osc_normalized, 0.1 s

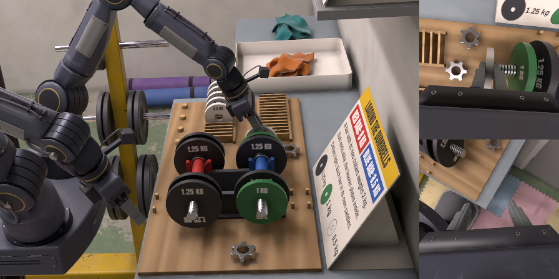R 328 -319 1072, 36 25 -90, 57 -82 0, 69. L 590 184 964, 44 0 -90, 1 -100 0, 13. Base. Camera 607 -1432 1853, -8 87 -49, 100 6 -7

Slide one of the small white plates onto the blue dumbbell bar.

[0.000, 0.000, 0.000, 0.000, 0.000, 0.000, -0.25, 0.002, -0.032, 0.001, 0.000, 0.000, 0.000, 0.87, 0.000, 0.000, 0.000]
